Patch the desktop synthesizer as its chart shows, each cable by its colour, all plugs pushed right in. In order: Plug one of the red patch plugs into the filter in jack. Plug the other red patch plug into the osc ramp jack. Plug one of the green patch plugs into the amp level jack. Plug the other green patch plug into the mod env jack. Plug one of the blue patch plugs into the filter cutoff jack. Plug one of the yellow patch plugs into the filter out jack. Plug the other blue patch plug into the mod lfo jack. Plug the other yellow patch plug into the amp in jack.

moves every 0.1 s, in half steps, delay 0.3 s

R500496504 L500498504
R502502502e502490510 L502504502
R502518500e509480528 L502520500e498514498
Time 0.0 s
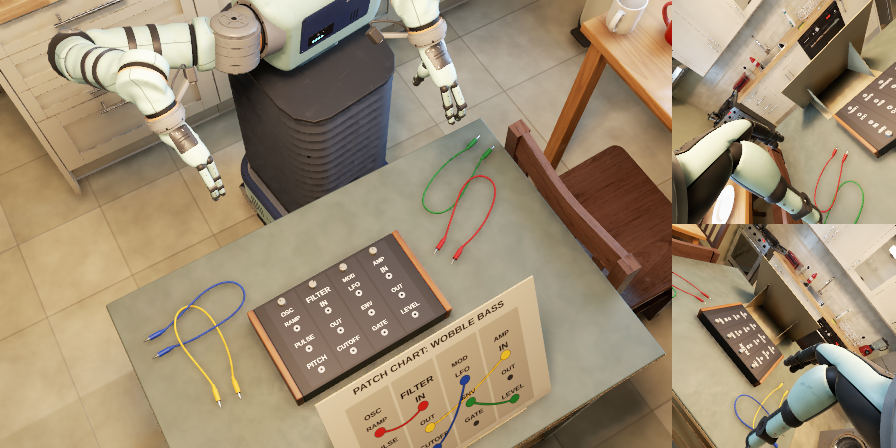C563 R440774413500600500560500420081t513490603i518589604m503590605e377766473 L541764442500600500440500580080t513510603i518411604m503410605e573732519

R504536500e516486539 L504538500e500526498
R504546500500500502500e522496541 L504548500502500502500e504536496
R504550500e524504537 L504552500e504538494
R500542502e519526523 L502542502e504536496
R498534506500500498500e508556500 L498534506e502534496
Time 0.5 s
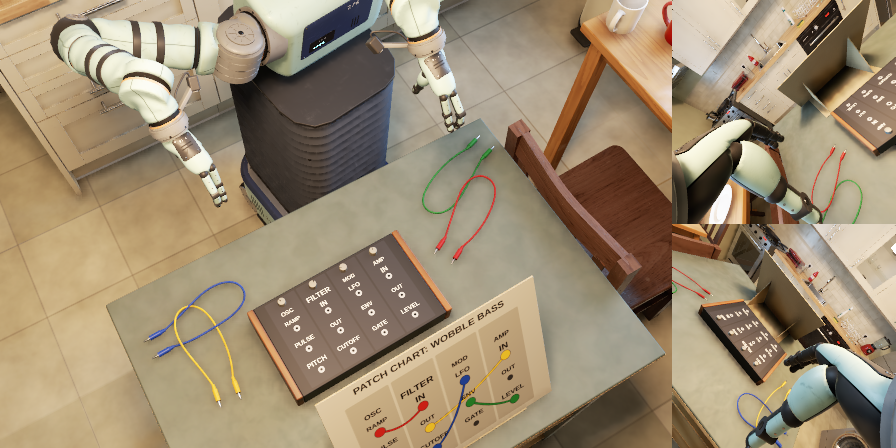C563 R440780412499600501560501420081t513490603i518589604m503590605e379763479 L541771441500600501440499580080t513510603i518411604m503410605e574735519

R496530508e501574484 L496528508498500498500e500532498
R496520508e501572480 L496516508e498528500
R498504508498500500500e501542486 L496500510e494512504
R498494506498500500500
L500492506498500500500
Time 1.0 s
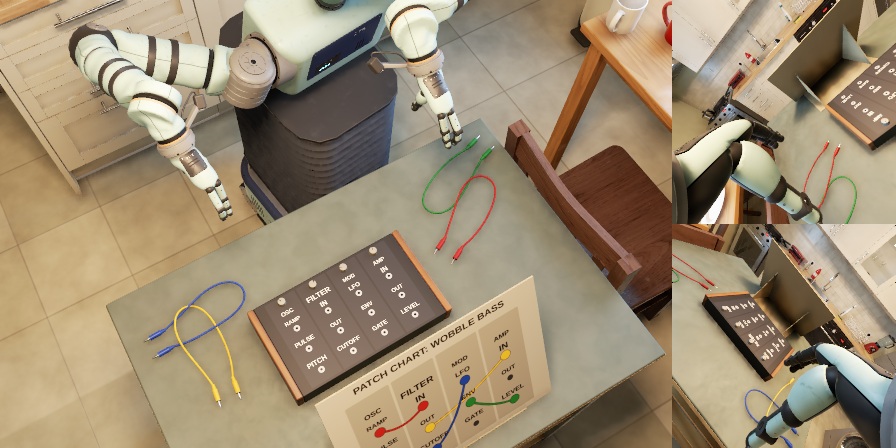C563 R440792412500600501560501420081t513490603i518589604m503590605e382773483 L541783441500600500440499580080t513510603i518411604m503410605e575745518

hold
R502500502
L502502500
B502493498
B506482494
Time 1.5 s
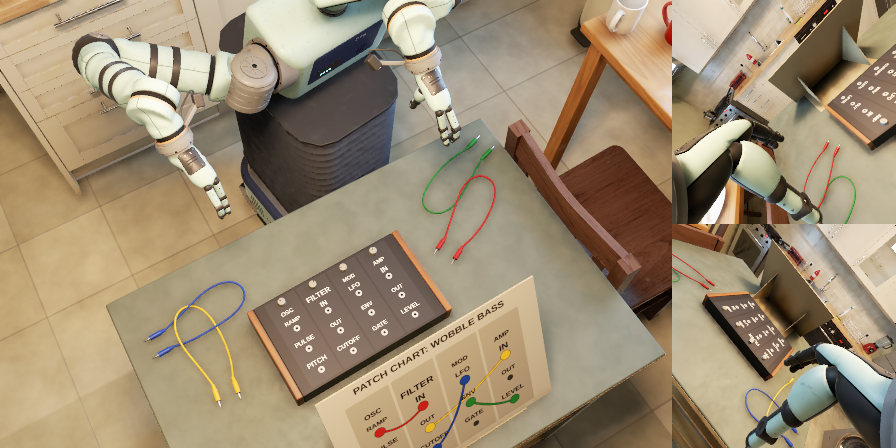C563 R439792413500600500560500420081t513490603i518589604m503590605e382779482 L541782442500600500440500580080t513510603i518411604m503410605e574746519

B509471491
B512460487
B515451484
B517445483
B517441482
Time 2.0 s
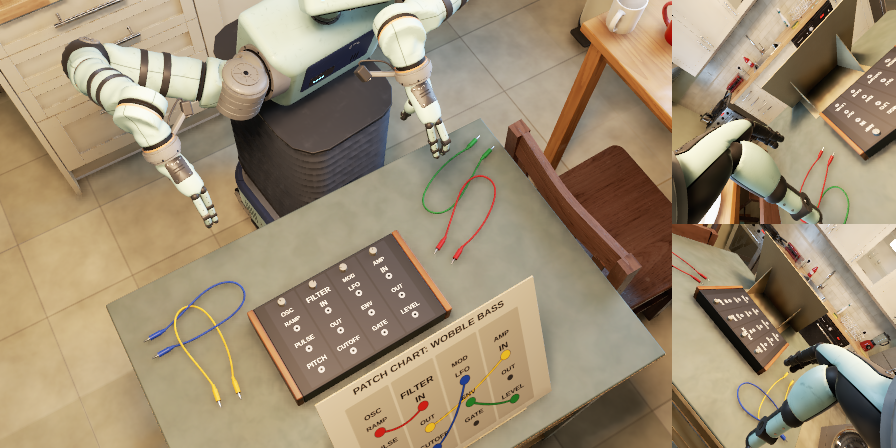C563 R432792407500600500558500419081t513490603i518589604m503590605e377779477 L534782433500600499442500581080t513510603i518411604m503410605e569746511

B517441481
B517444482
B515449484
B513456486
B510467489
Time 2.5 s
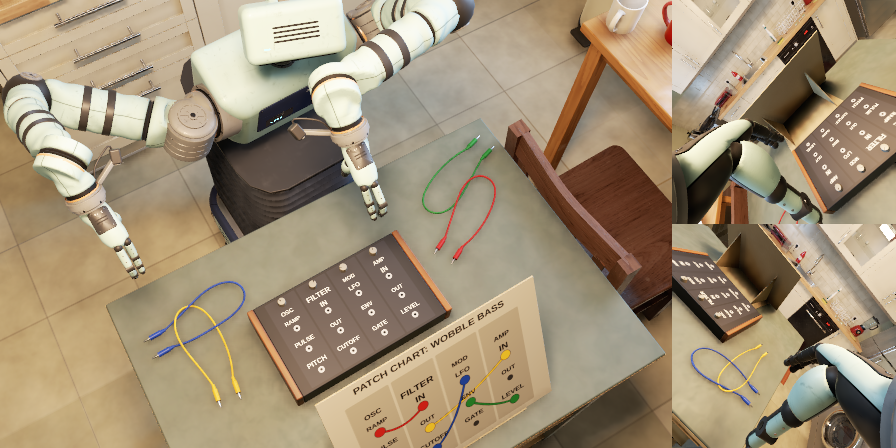C563 R401793383500600500552500415081t513490603i518589604m503590605e353779460 L504782403500600500448500585080t513510603i518411604m503410605e547746481

B506478493
B503490497
hold
hold
hold
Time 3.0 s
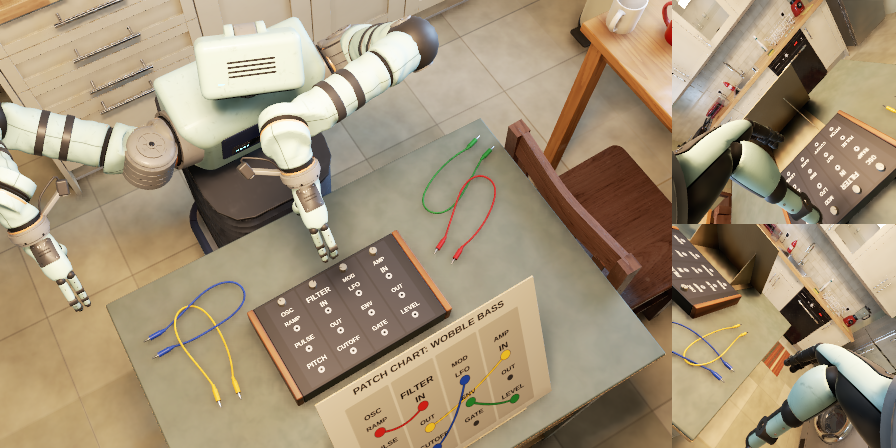C563 R383793371500600500549500413081t513490603i518589604m503590605e336779448 L487782387500600500451500587080t513510603i518411604m503410605e531746460

hold
hold
hold
hold
hold
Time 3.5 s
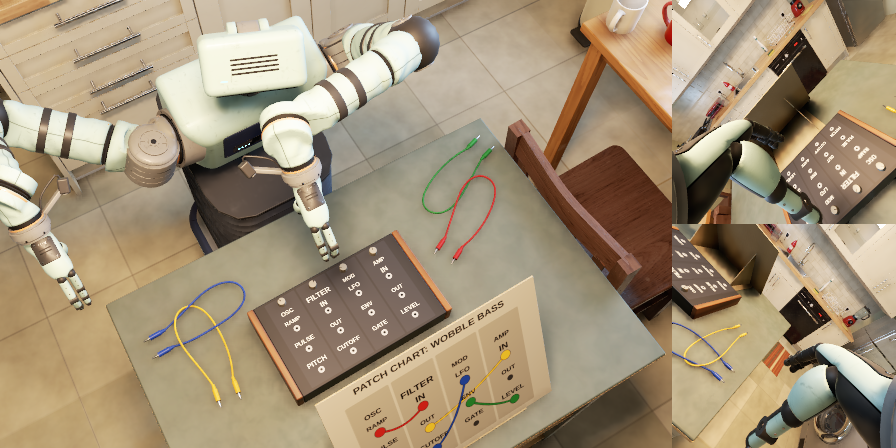C563 R383792372500600500549500413081t513490603i518589604m503590605e335779448 L487782387500600500451500587080t513510603i518411604m503410605e530746459

hold
L518494499498494504500
L538488494496488508500
L565484489493480514500
L587480486493472518500
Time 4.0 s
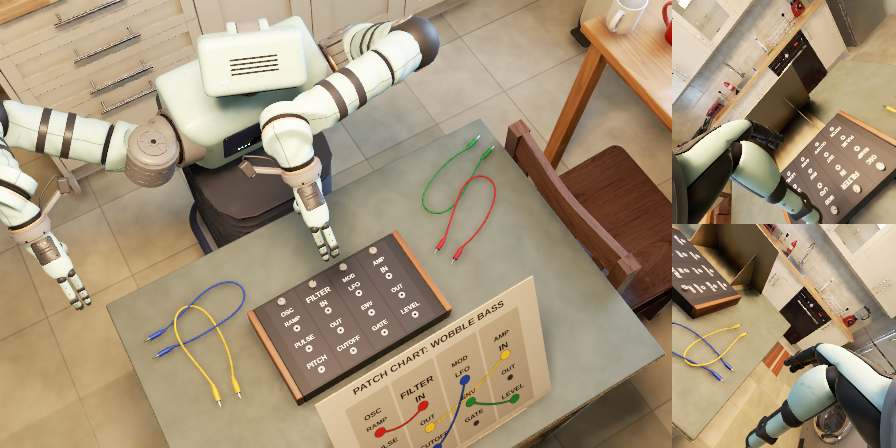C563 R383792372500600500549500413081t513490603i518589604m503590605e335779448 L488782387500600500451500587080t513510603i518411604m503410605e531746459

L597478482491468520500
L597478482491468518500
L597476482491468518500
L597476482489468520500
L597478482489468520500
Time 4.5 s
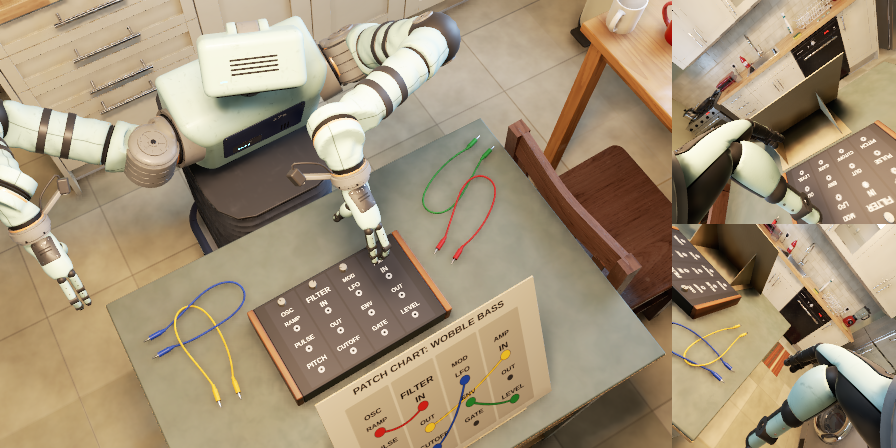C563 R383792372500600500549500413081t513490603i518589604m503590605e335779448 L508778382485599491432496573080t513510603i518411604m503410605e540748463

L597480482491468518500
L595480482491470518500
L595480482489470518500
L595480484489468518500
L595480484491468520500
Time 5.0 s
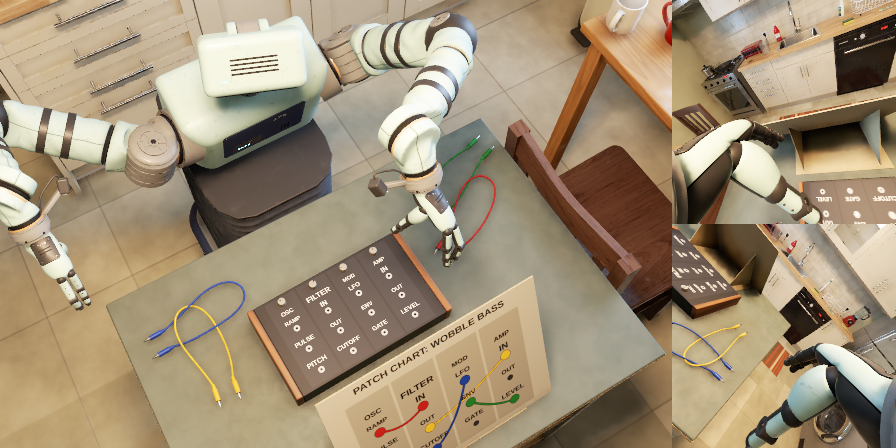C563 R383792372500600500549500413081t513490603i518589604m503590605e335779448 L535772376472593477415486550080t513510603i518411604m503410605e548752466

L595482482491470518500
L591484482491474514500
L575490485494480510500
L550494490496488506500
L524494497
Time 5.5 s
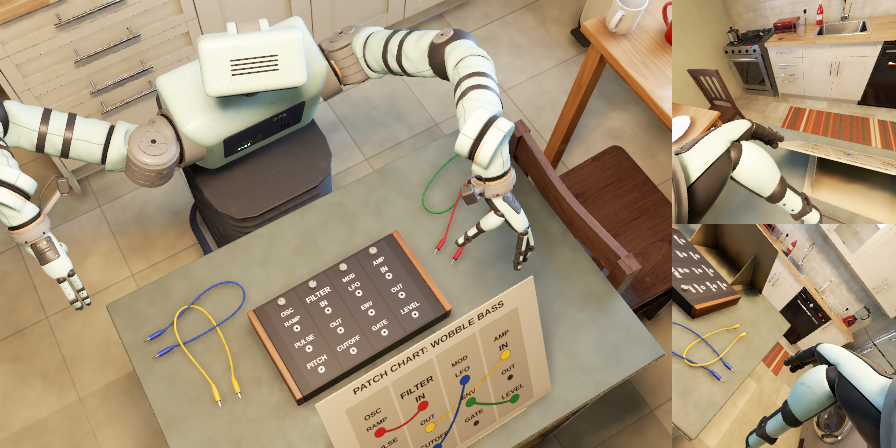C563 R383792372500600500549500413081t513490603i518589604m503590605e335779448 L561767369464585461407473526080t513510603i518411604m503410605e549757461

hold
hold
L500498504
hold
hold
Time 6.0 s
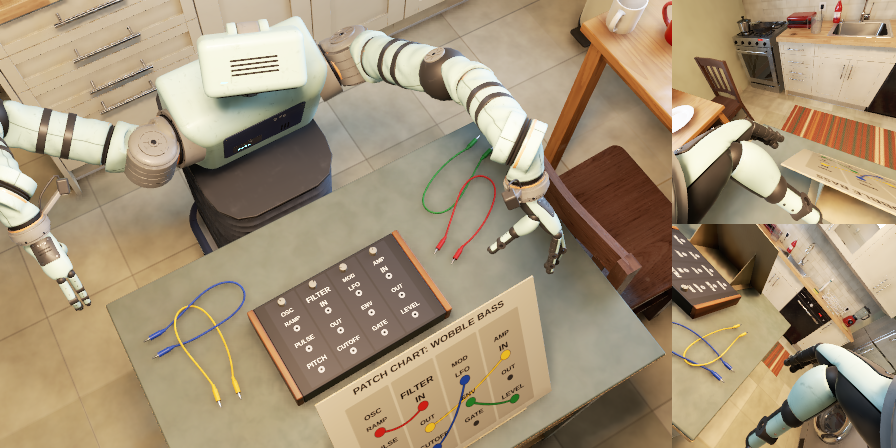C563 R383792372500600500549500413081t513490603i518589604m503590605e335779448 L570766367464582456407470520080t513510603i518411604m503410605e545760454

Li499500500m500506500
Li498500500m500528495
Li496500500m501547477
Li496500500m501543464
Lm503524467
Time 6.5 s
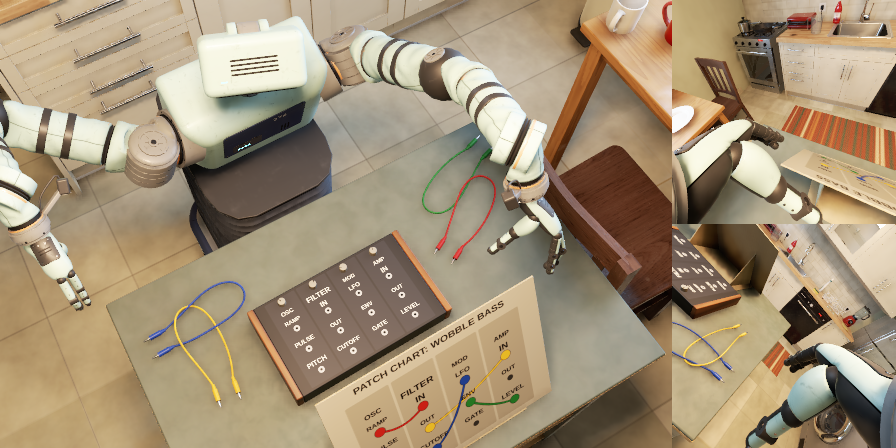C563 R383792372500600500549500413081t513490603i518589604m503590605e335779448 L570766367464583456407470520080t513510603i517411604m503414605e545760454

Lm502508481
hold
Lm500501495
Lm500500496
Ri499500500m500494500
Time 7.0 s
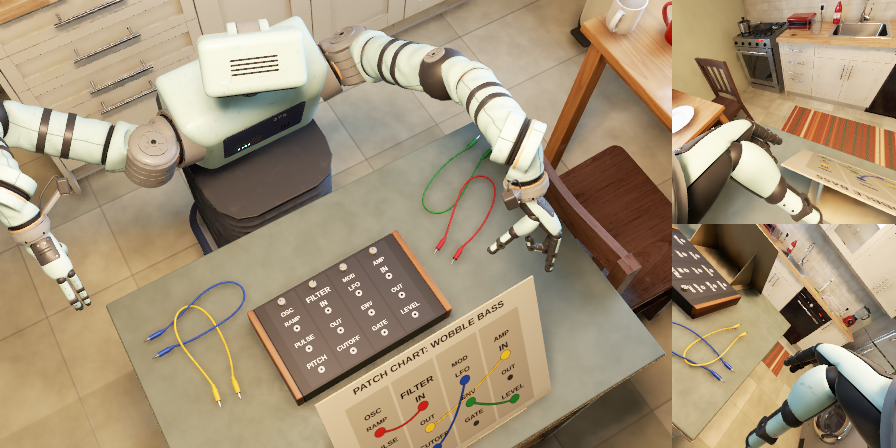C563 R383792372500600500549500413081t513490603i518589604m503590605e335779448 L570766367464583456407470520060t513510603i513412604m505463567e545760454

Ri497500500m500472495
Ri496500500m501453477
Ri496500500m502457464
Rm503476467
Rm501492481
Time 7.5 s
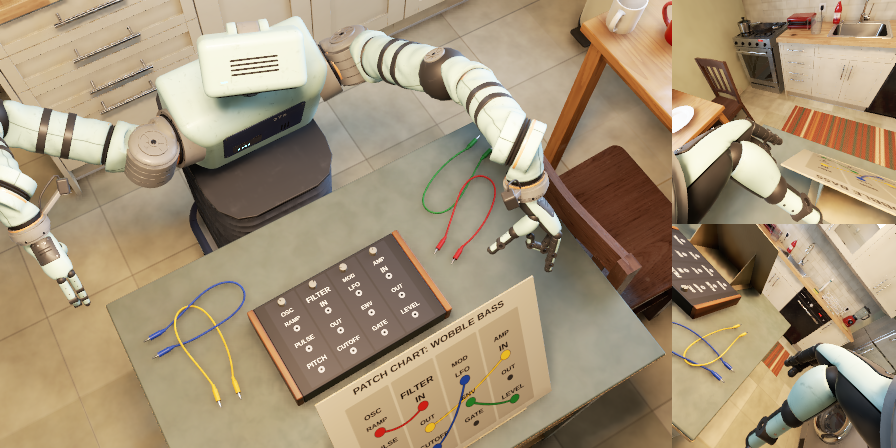C563 R383792372500600500549500413078t513490603i516589604m503571603e335779448 L570766367464583456407470520060t513511603i513412604m505463562e545760454

hold
Rm500499495
R504496504t500502501i500497501 L500498504498500500500t500498501i500503501
R518498505502496498500t500508501i500492501e497504480 L504496502494500496500t500492501i500508499
R538498504504492496500t500512501i500488501e498504466 L508490498490502490500t500490498i500512493
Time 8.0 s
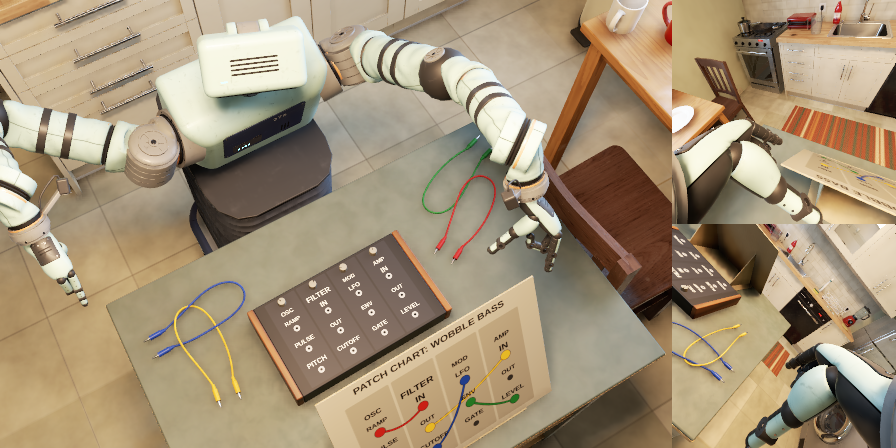C563 R383792372500600500549500413060t513490603i513588604m505536566e335779448 L570766367464583456407470520060t513511603i513412604m505463562e545760454

R564500503506486494500t500512501i500490500e502494450 L512484493487506481500t500488494i500512489
R588504504510480492500i500494499e507490434 L517482485483508475500i500510488
R598504504510478490500t500505499i500494499e512492420 L517478483481510471500i500510492
R602506505512478491500t500503498i500490499 L513480481481512471500t497502492i501510496
R602506505512476491500t500507499i500490500 L507476482479512471500i501509499
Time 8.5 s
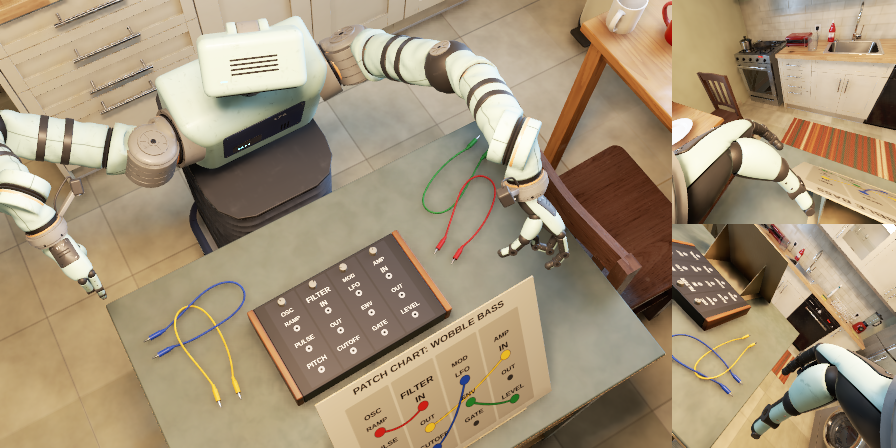C563 R394793372503600504556502417041t513502606i513574606m505536563e335779442 L572764365472582451405482524038t513497602i513428597m505463562e548760457

R602508505513476489500t500510500i500488500 L503476484481514471500t499501488i501505500
R602508505511478488500t500511500i500495500 L499476486481514473500t499494492i500505500
R604506505511478488500t500511500i500495500 L495476486481516473500t500490495i500503500
R604508505513476489500t499500500 L490474490483518471500t501490497
R604508505513476489500t500503499i501491498m500500499 L486474491483518471500t501495499e507498512
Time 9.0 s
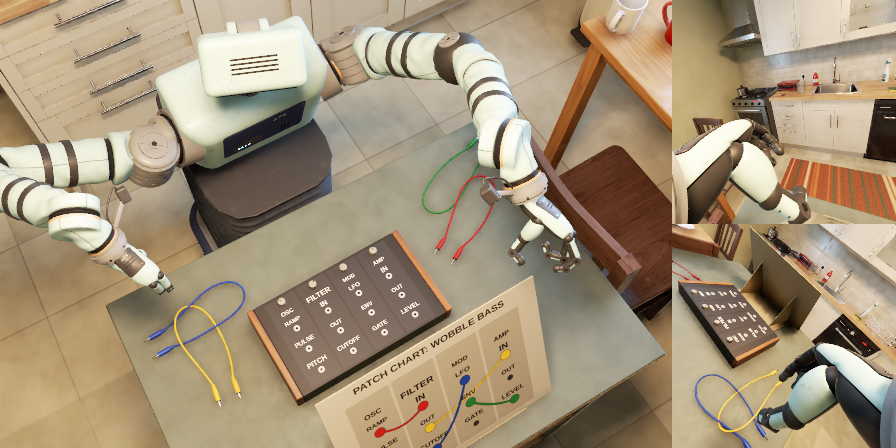C563 R422796373509598518573506432024t513512605i513561606m505536563e341778418 L575758358488578439408514536028t513493594i514440591m505463562e552759462

R602510503511478488500t500501500i500498500 L484474493483518473500
R602512503510478490500t500505500e584530418 L480474495485518473500t500498500
R604510505510478490500t500502500i500501500 L476474497485518473500t500496500
R604512507511478488500t501510498i501491498m500500499 L472476499485520473500t500497500
R602518505513478489500t500502500i500499500m500500501 L468480501485522473500t500498499i500503499m500500499
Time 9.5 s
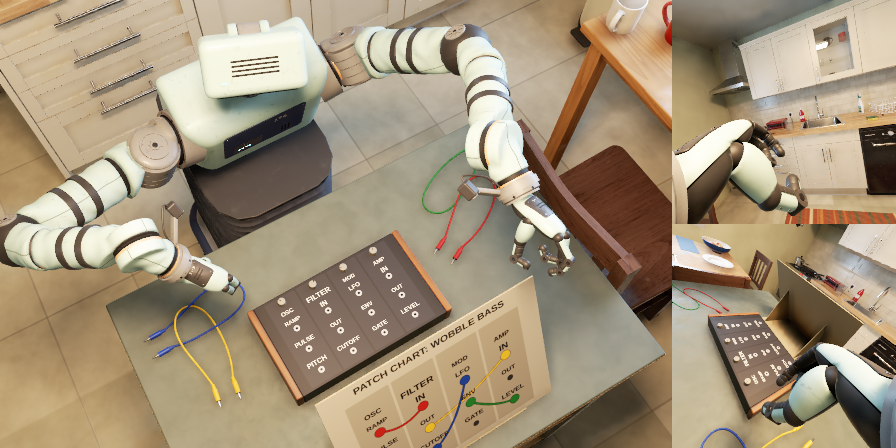C563 R450799373512594531586506450015t513518604i513555605m505536562e358787389 L572752354497570429423543546017t514483591i514443591m505464562e555759466

R600520502511478488500t500507499i500495499m500500499 L468480501485522475500t500499500i500501500m499500500
R598524502508480490500t499497501i499506501m500500501 L464482502487520475500t500498499i500503499m500500499
R590528504508484492500 L462482506489520475500t500499500i500499500m500500501
R566526505504490494500i499505501 L470486507491516482500
R542520504502496496500 L480490505493512488500i500498501
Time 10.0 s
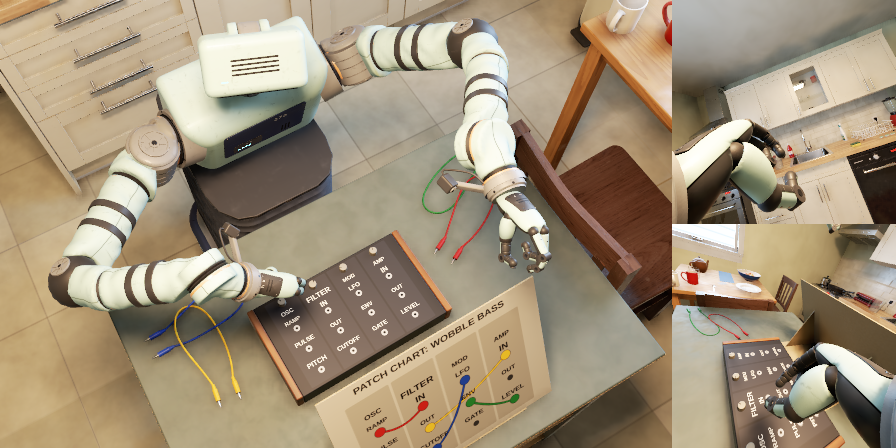C563 R479804374511589544596502470006t513525604i514551604m505536562e383795373 L564746353499560420446567551012t514479590i514444591m505464562e558760470

R520510501 L488494505496506494500
hold
hold
hold
hold
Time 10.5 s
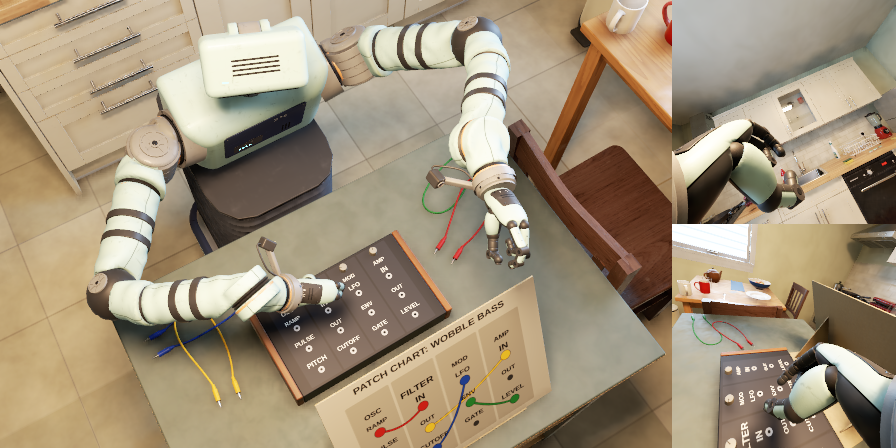C563 R492809375511587549597501477012t512522605i513557605m505536562e398801369 L558744353498555417461576552012t514478590i515443592m505464563e560761472

hold
R498496502 L498494504
R498494504
hold
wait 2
L498498502500500498500
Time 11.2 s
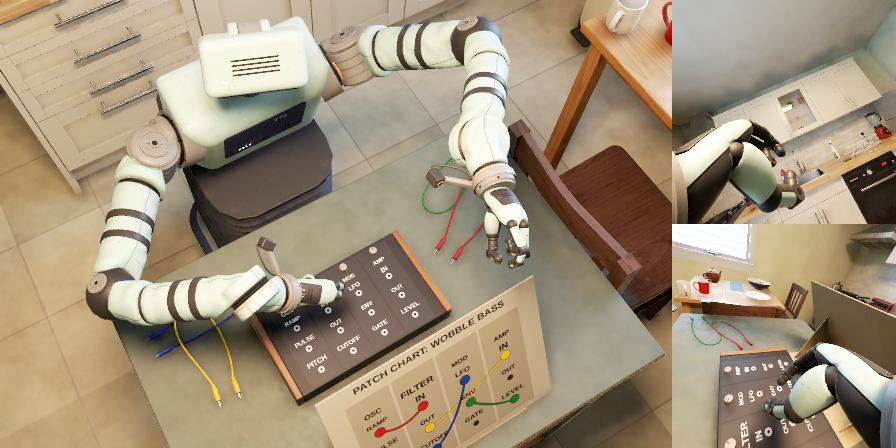C563 R492809375511587548597500477012t512522605i513557605m505536562e397801369 L558744353498556417461576552012t514478590i515443592m505464563e560761472

R498498502 L496498500498504494500
L490498498495508486500
L484500493491514478500e502510492
L474504491487522467500e502510490
L464512490486530457500e507518488
L454526494486536447500e511524486
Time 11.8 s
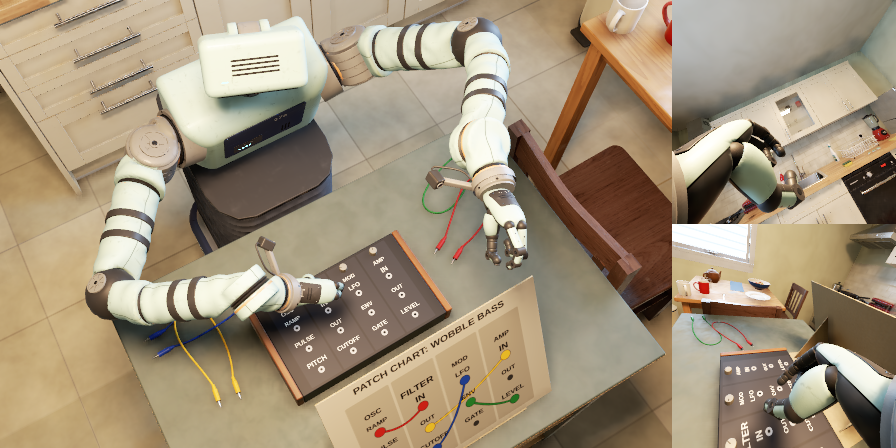C563 R492809375511587548597500477012t512522605i513557605m505536562e397801369 L557744353498554416467579552012t514478590i515443592m505464563e561761472

L442544499489542439500
L434566507491550434500
L429592519495558428500e513534483
L432620533501564424500e513536485
L444648550511570424500e511534484
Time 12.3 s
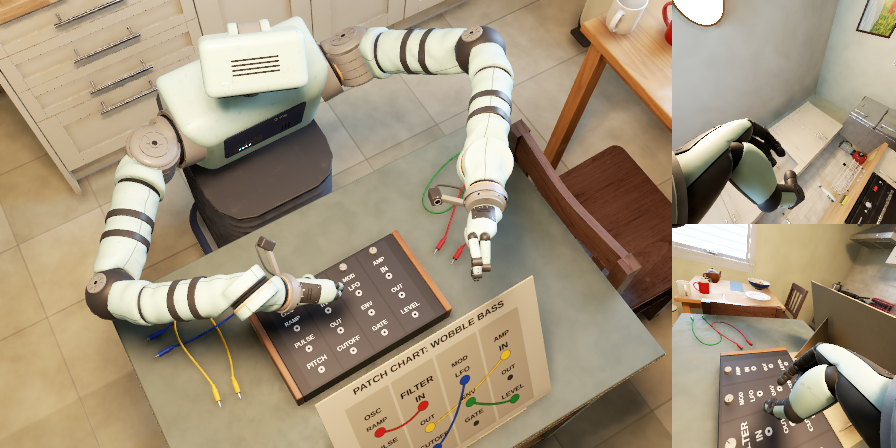C563 R492809375511587548597500477012t512522605i513557605m505536562e397801369 L546750350495546411519588544012t514478590i515443592m505464563e563765470

R500496502 L459664568519572427500e511534484
L480672585527572429500e509532486
L504672598535570435500e509536484
L523658607541566442500e509536484
L539640610546560448500e507532484
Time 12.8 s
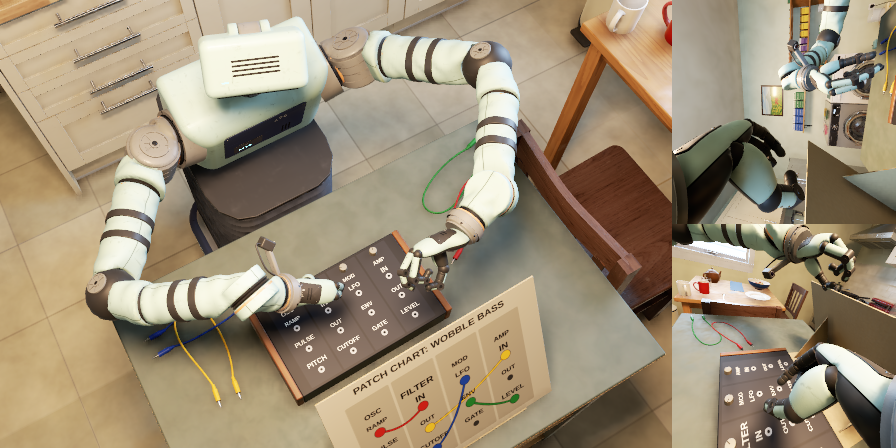C563 R492809375511587548597500477012t512522605i513557605m505536562e397801369 L530785361478558422587547511012t514478590i515443592m505464563e567774469

Re508504498 L549616608548550456500e503530484
L554594600548540462500e503528484
L552570590545532468500e501522486
L545550578541526476500e501524486
L535534562535518482500e501522488
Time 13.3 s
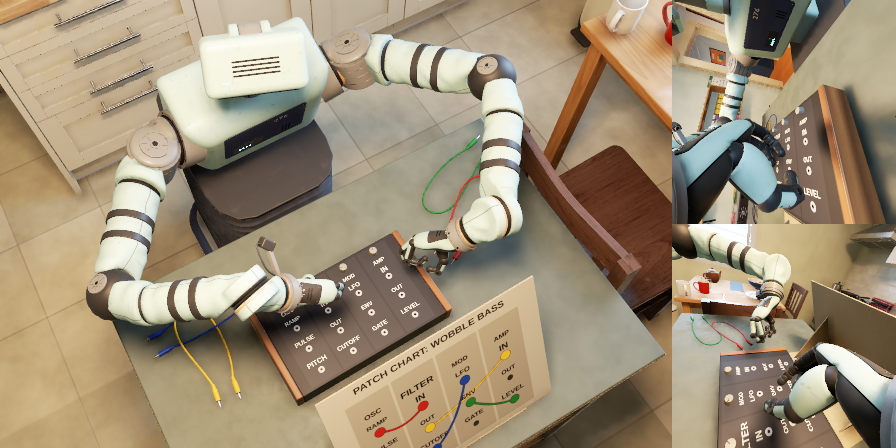C563 R492809375511587548597500477012t512522605i513557605m505536562e397801369 L537828390482591462593503464012t514478590i515443592m505464563e571783468

L526522545527512485500e498514490
L515512529516506491500e497508486
L505504514508502494500e496504490
Le496504490
hold
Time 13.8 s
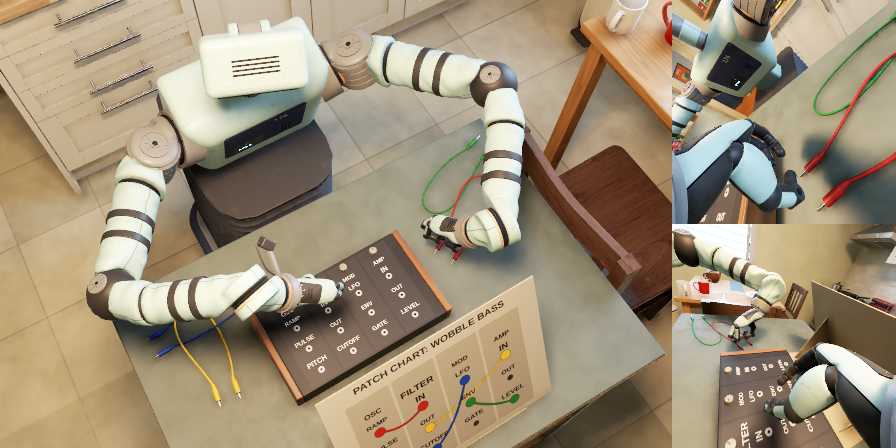C563 R492809375511587548597500477012t512522605i513557605m505536562e398801369 L549842410498600496583500445012t514478590i515443592m505464563e572788468

hold
hold
L498504502
L496514502
L496526502500502500500
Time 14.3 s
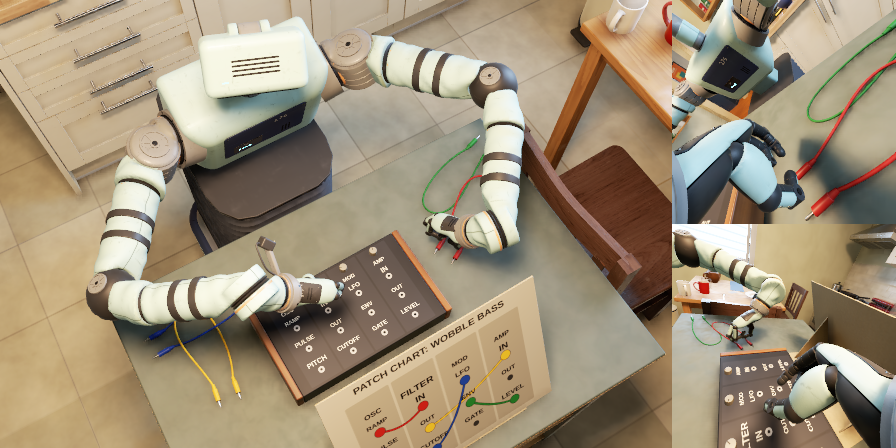C563 R492809375511587548597500477012t512522605i513557605m505536562e397801369 L550843412500600500583500444012t514478590i515443592m505464563e572788468

L496532504
L496530504
L496522502
L496514502
L498506502
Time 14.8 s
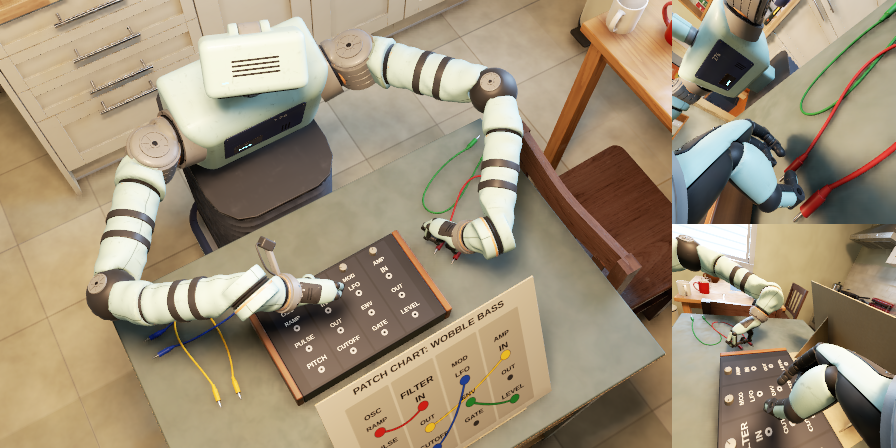C563 R492809375511587548597500477012t512522605i513557605m505536562e397801369 L550850412500600500582500443012t514478590i515443592m505464563e573791467

hold
hold
L500500502
Lt500499501i499500501
Lt501496501i500504501
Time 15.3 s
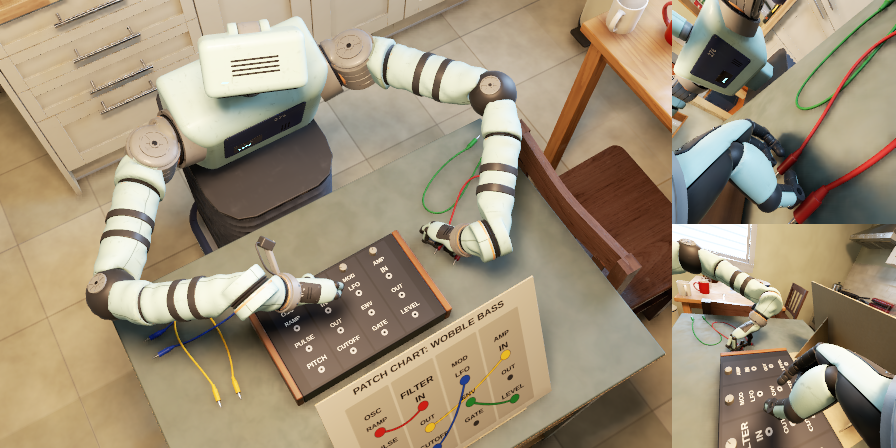C563 R492809375511587548597500477012t512522605i513557605m505536563e397801369 L549852412500600500582500443011t514478590i515444591m505464563e573793466

hold
Lt501496500i501505501
L500502502i500505501
hold
Lt500498500i500505501
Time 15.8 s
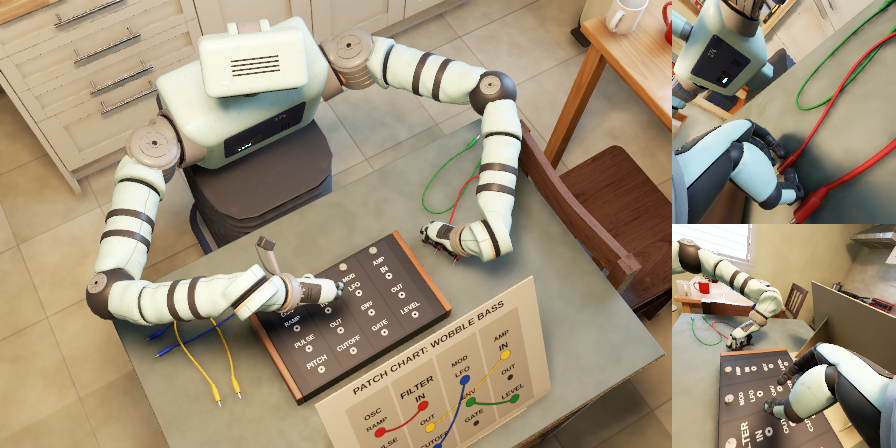C563 R492809375511587548597500477012t512522605i513557605m505536562e398801369 L549852412500600500582500443007t515475591i515447591m505464563e573793466

Li501505500
Lt500498500
Lt500501499i500501499m500500499
Lt500498498i500502498m500500498
Li500502499m500500497
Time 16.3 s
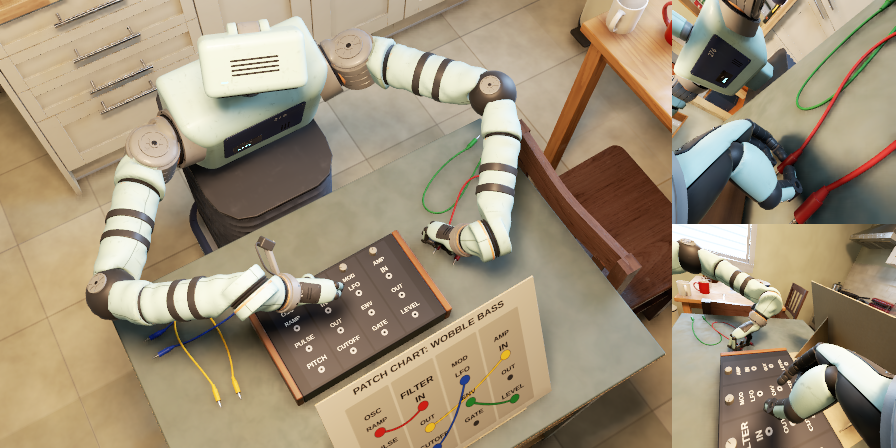C563 R492809375511587548597500477012t512522605i513557605m505536563e398801369 L549852412500600500582500443001t515472591i516453591m505464563e573793466

Lt500497499i500503500m500500497
Lm500500497
hold
Lt501496499i501503499m500500497
L500496502t501495498i501505498
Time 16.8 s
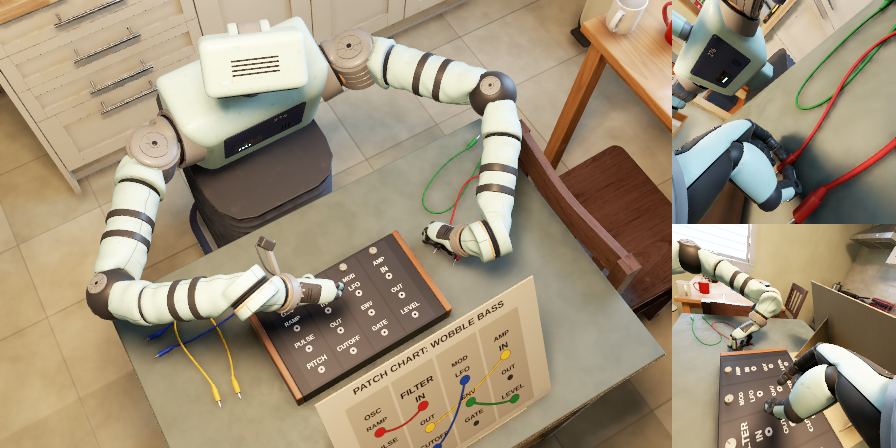C563 R492809375511587548597500477012t512522605i513557605m505536562e398801369 L549853412500600500582500443001t515472590i516453590m505463560e573793466

L500492502t501494498m500500497
L500484502i501506498
L500476502m500500498
L498474504m500499498
L498474504
L498482502
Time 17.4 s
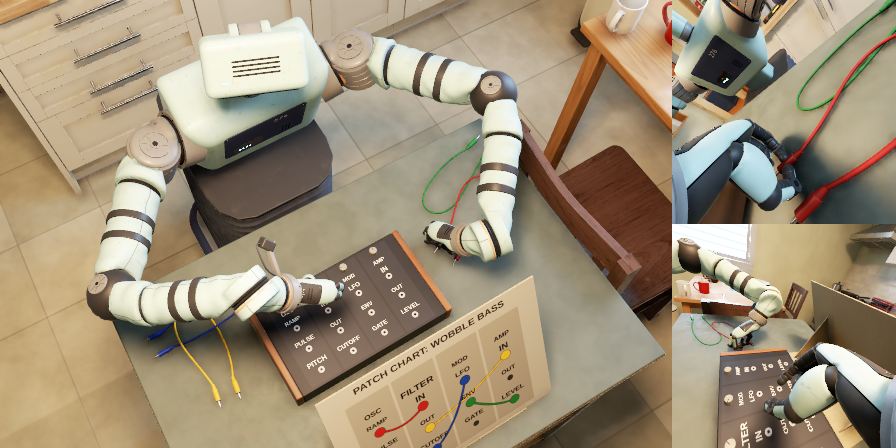C563 R492809375511587549597500477012t512522605i513557605m505536563e398801369 L550851412500600500582500443000t515471590i516454591m505463555e573792467

hold
hold
L496492502500502508500
L492484504499502516500
L488478505499504524500
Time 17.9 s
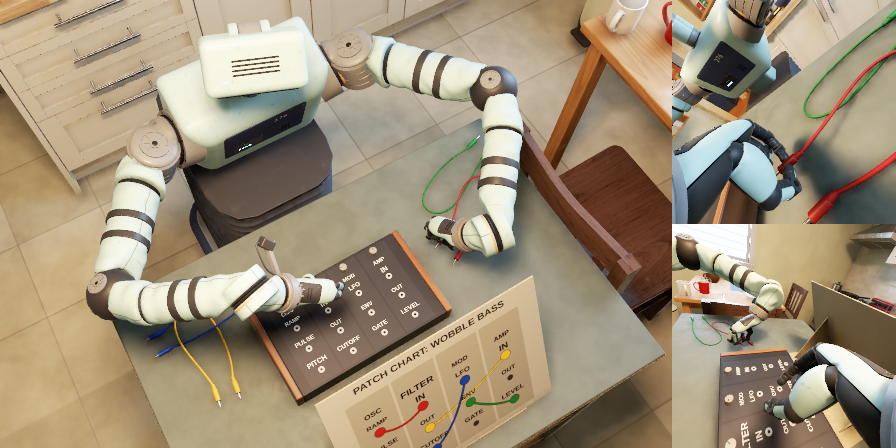C563 R492809375511587548597500477012t512522605i513557605m505536562e397801369 L549847412500600500582500443001t515472590i516454592m505462553e573790467

L484472505499504532500
L480470505498504536500
L476470505498504538500
L466466506498502538500
L456462508500500538500
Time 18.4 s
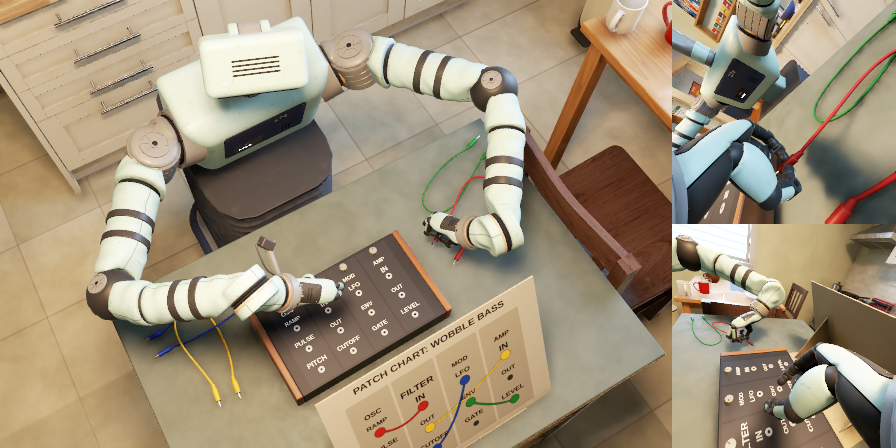C563 R492809375511587548597500477012t512522605i513557605m505536562e397801369 L546842412482598500580514441001t515472590i516454592m505462553e573791468

L450460510500500538500
L446458510500500538500
L440452509500498538500
L433448511502496538500
L429442513502496538500e502506502
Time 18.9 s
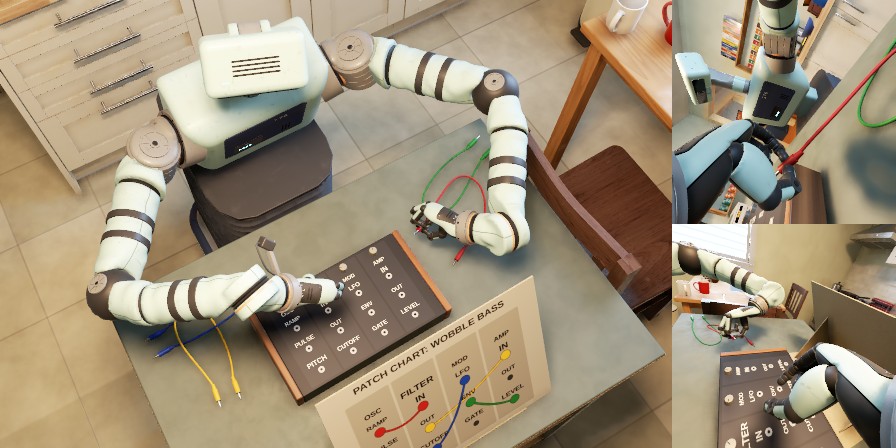C563 R492809375511587548597500477012t512522605i513557605m505536562e397801369 L535833413449586499569541440001t515472590i516454592m505462553e575795469

L427436513504496538500
L434436509504494538500
L444440506506492538500
L456440502506492538500
L468442497508492538500
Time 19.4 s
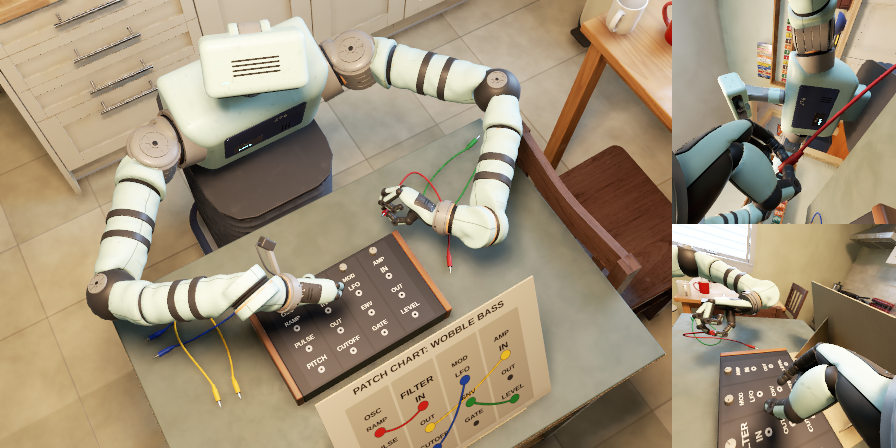C563 R492809375511587548597500477012t512522605i513557605m505536562e397801369 L517817416422563499552563442001t515472590i516454592m505462553e576797471

L472446493508490536500
L474448493510490536500
L478448491512490537500e498512494
L483450487512488535500
L485452483514488535500
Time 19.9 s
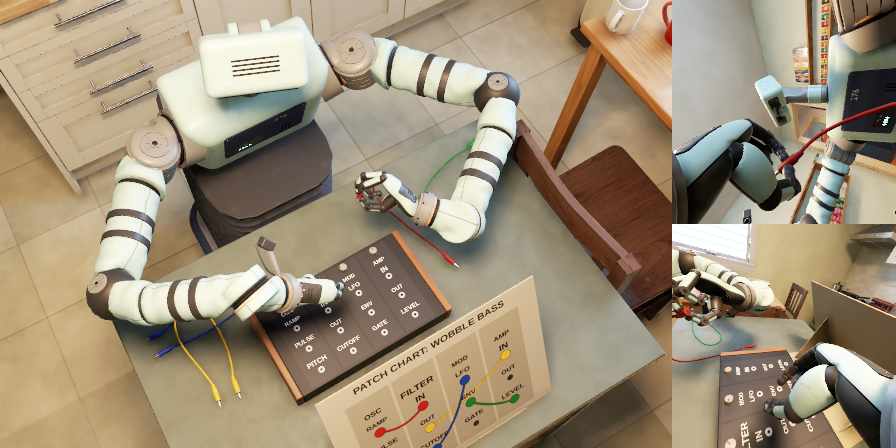C563 R492809375511587548597500477012t512522605i513557605m505536563e398801369 L505801415406533496530581450001t515472590i516454592m505462553e576800471

L487454481516488535500
L489458481517488533500
L493462480519488531500
L495466478521488531500
L497470478519488527500
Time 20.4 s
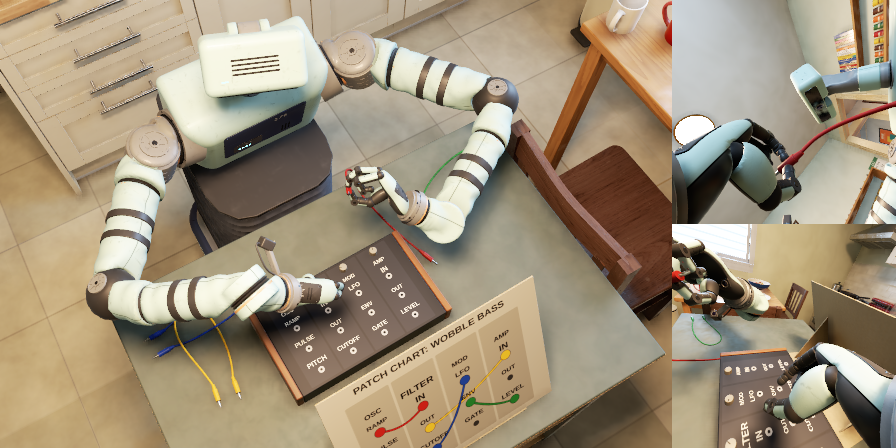C563 R492809375511587548597500477012t512522605i513557605m505536562e397801369 L500787411401502488506593464001t515472590i516454592m505462553e576803470

L499482486511492517500
Lt502494498i500506496m500500499
L498496502
hold
hold
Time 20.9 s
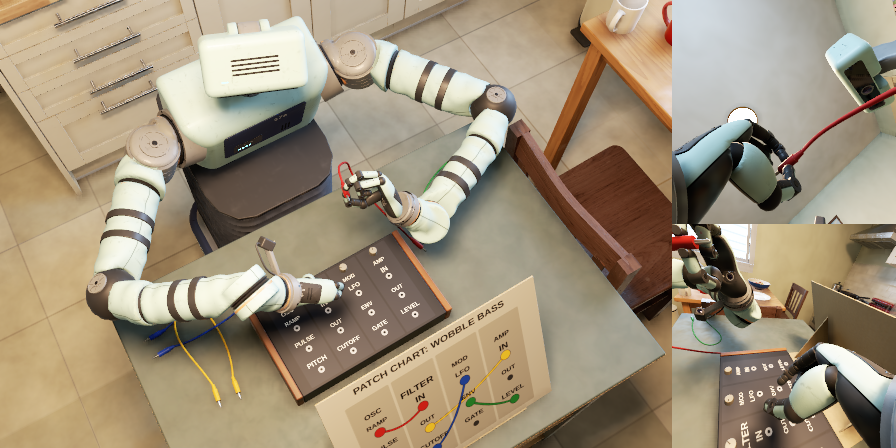C563 R492809375511587548597500477012t512522605i513557605m505536562e397801369 L500778404405481477485597479001t515472590i516454592m505462553e575807469

hold
L498496504
hold
hold
hold
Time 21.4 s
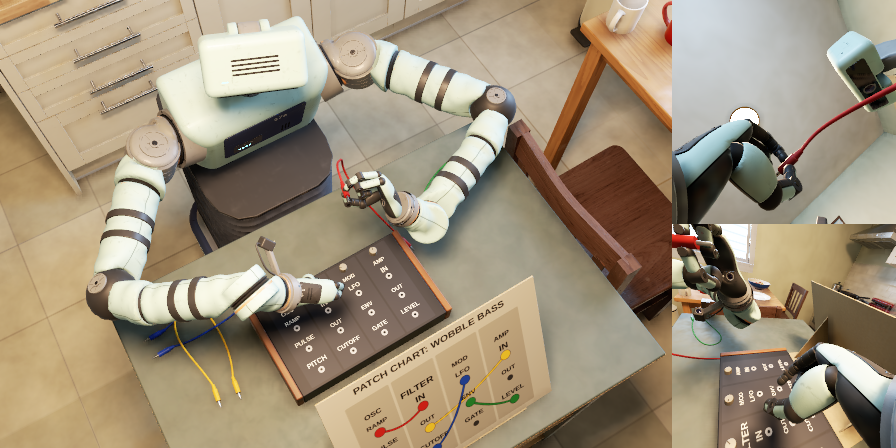C563 R492809375511587548597500477012t512522605i513557605m505536562e397801369 L500778404405480477485597479001t516472590i516455591m505462552e575807468

hold
L501490488511496513500e496502492
L501482476521492523500
L501484472525490525500
L501488470527490525500
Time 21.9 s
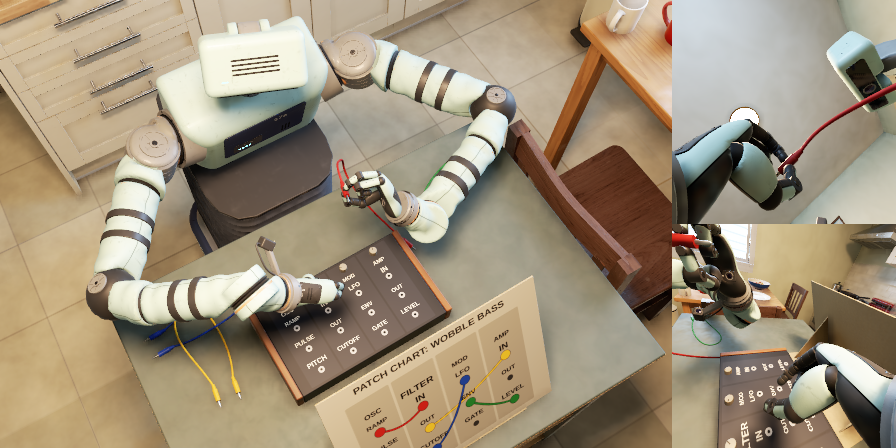C563 R492809375511587548597500477012t512522605i513557605m505536562e397801369 L499778404405480477485597479001t516472590i516455591m505462552e575807469

L503494470527490525500
L503500470529492523500
L503504470531492521500
L501508470531492521500e494510490
L501514472531494521500
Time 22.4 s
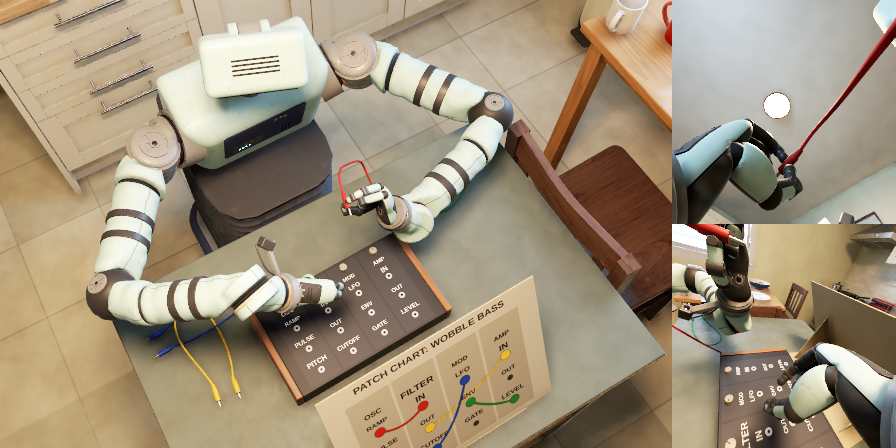C563 R492809375511587548597500477012t512522605i513557605m505536562e397801369 L501775395413466463464593499001t516472590i516455591m505462552e574810466

L499520472531496519500
L499526474531498519500
L499532478533498517500
L497544482535500518500
L493556488533502515500e496514498
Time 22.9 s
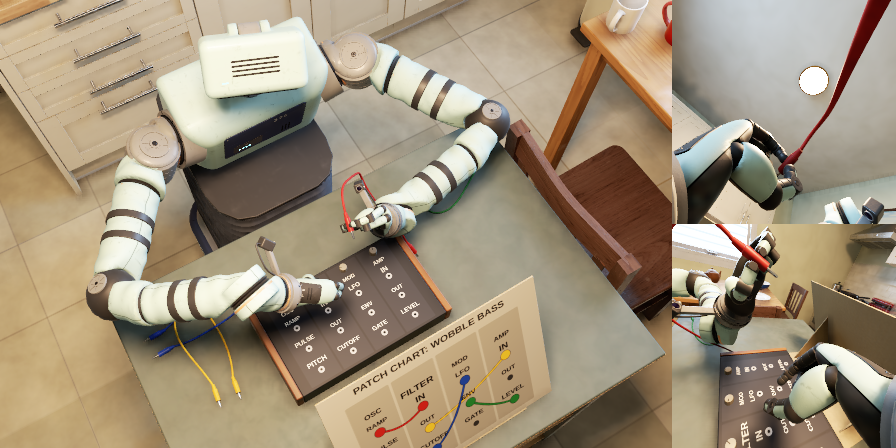C563 R492809375511587548597500477012t512522605i513557605m505536562e398801369 L502779386423463448446581523001t516472590i516455591m505462552e573814464

L490566494533502515500e496516498
L488570497533504515500
L486568499533506513500
L484560501533506513500
L482552505535508514500
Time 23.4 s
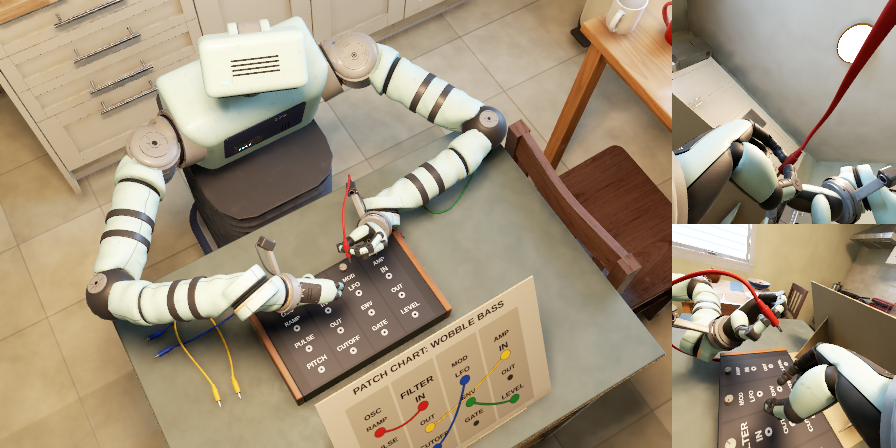C563 R492809375511587548597500477012t512522605i513557605m505536562e397801369 L501793381428469438434559546001t516472590i516455591m505462552e572818463

L482546505535510514500
L482538505533512513500
L482530503531512513500
L486522501531512513500
L486516501531514513500
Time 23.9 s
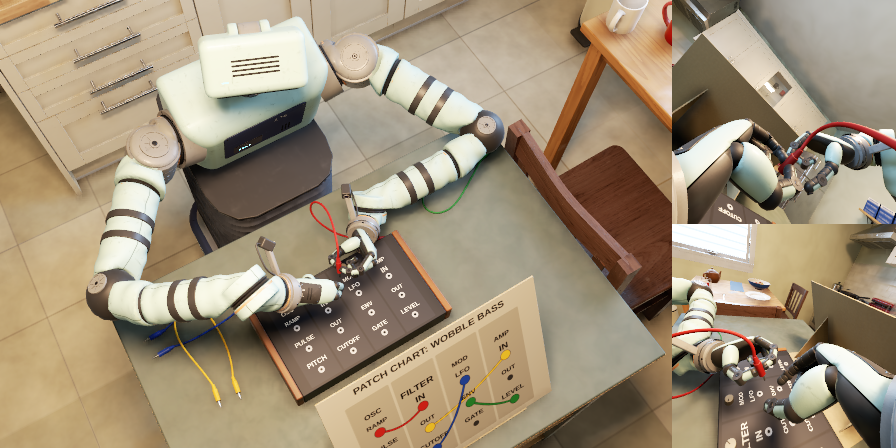C563 R492809375511587548597500477012t512522605i513557605m505536562e397801369 L496811380427480434432531566001t516472590i516455591m505462552e572821463

L490510504524512509500e504470500
L492506504516508505500
L496502502508504502500
hold
hold
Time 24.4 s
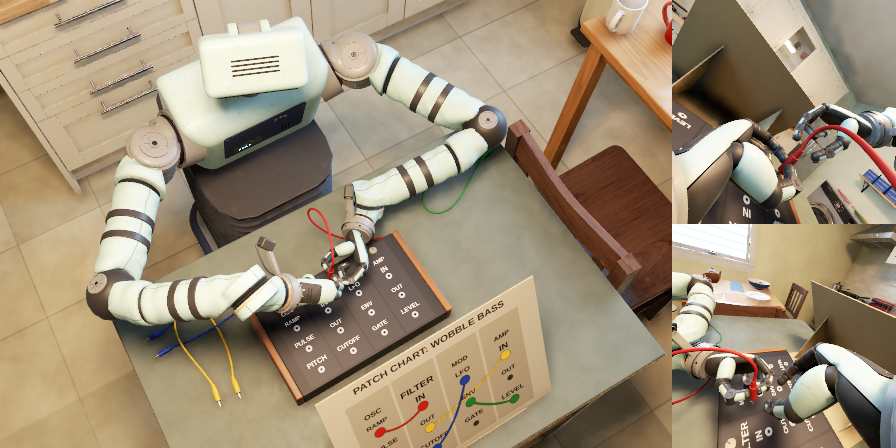C563 R492809375511587548597500477012t512522605i513557605m505536562e398801369 L492818381421488439439502579001t516472590i516455591m505462552e572815463

hold
hold
hold
hold
R502500510498500502500
